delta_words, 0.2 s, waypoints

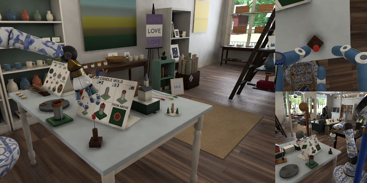R -227 348 900, 30 95 11, 19 5 -98, 45, tips 0 -31 147, 27 15 146, -26 16 146. Base. Camera 586, 0 31 95, 100 1 0

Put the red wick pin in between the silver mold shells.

R down 21 near 1 cw 1 open 1t500500500i500499500m500500500 B500500500
